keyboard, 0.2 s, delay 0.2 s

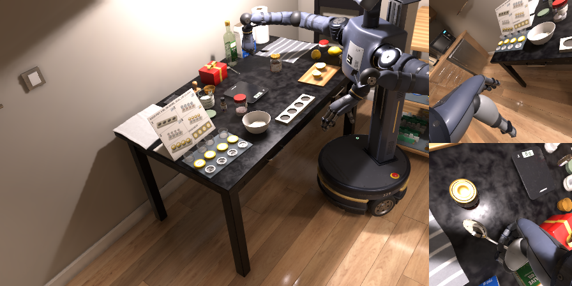R 91 1021 2191, 15 82 55, -19 57 -80, 0, tips 18 39 106, 19 51 108, 7 45 62, -10 43 56, -22 42 51. L 364 935 1230, 0 100 0, 100 0 9, 96, tips 15 12 123, 21 -106 124, 4 -106 125, -13 -107 122, -28 -104 102. Base. Camera 1875, -9 61 78, 99 15 0

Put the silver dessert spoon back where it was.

R> d3 f30 w19 e1 l2
